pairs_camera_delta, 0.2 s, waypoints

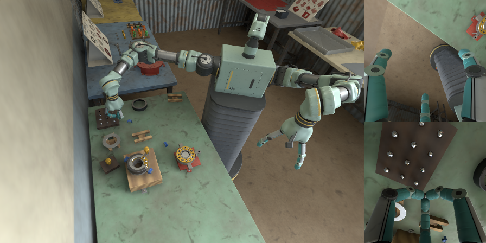R -374 -27 1145, -8 65 75, 96 -16 24, 6, tips 0 -12 132, 9 5 132, -9 5 133. L 375 97 744, -7 65 76, -99 -16 4, 142, tips 0 82 147, 71 -41 147, -71 -41 147. Base. Camera 928, 7 -65 -75

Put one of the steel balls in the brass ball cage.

R: position x=+69 y=+28 z=-24 rotation rx=-0.1 ry=+1.7 rz=+1.1 grip=-6 thumb thumb_x=+0 thumb_y=+5 thumb_z=-3 index index_x=-5 index_y=-3 index_z=-4 middle middle_x=+6 middle_y=-4 middle_z=-4 | L: position x=+0 y=+0 z=+0 rotation rx=+0.0 ry=-0.1 rz=+0.1 | base forward=+0 left=+0 turn_left=+0.0
